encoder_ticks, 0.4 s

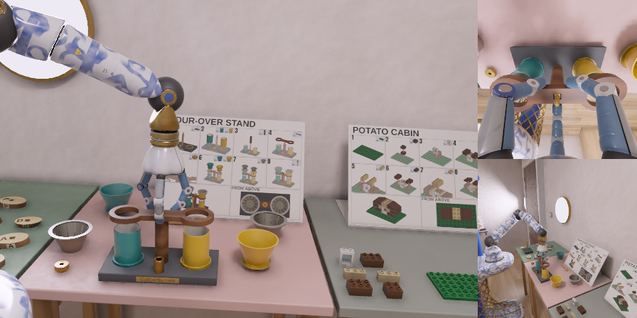R joints -12 48 -65 102 47 65 49, 435 -251 140, -5 1 -100, -48 -88 1, 45, tips 0 -30 145, 24 10 145, -31 17 147. Torso joints 541. Base. Camera -418 -407 537, 95 0 -30, 1 -100 5
1916,2596,1307,3211,2578,2787,2607,45,0,-30,145,24,10,145,-31,17,147,541,0,0,2048

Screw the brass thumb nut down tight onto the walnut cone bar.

1915,2593,1305,3210,2576,2790,2608,58,0,-36,146,32,19,147,-33,19,147,541,0,0,2048
